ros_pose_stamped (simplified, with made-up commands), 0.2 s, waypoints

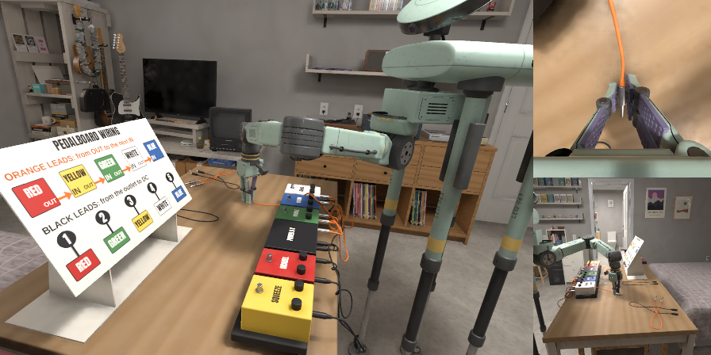R 643 -164 778, 0 0 -100, 78 62 0, 12. Base. Camera 674 851 1216, -9 -94 -33, -100 7 5
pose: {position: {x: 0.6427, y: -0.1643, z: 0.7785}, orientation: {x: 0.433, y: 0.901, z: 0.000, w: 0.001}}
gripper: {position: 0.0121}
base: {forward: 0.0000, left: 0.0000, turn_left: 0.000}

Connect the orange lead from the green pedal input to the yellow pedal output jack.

pose: {position: {x: 0.6427, y: -0.1643, z: 0.7880}, orientation: {x: 0.433, y: 0.901, z: 0.000, w: 0.001}}
gripper: {position: 0.0000}
base: {forward: 0.0002, left: 0.0000, turn_left: -0.001}
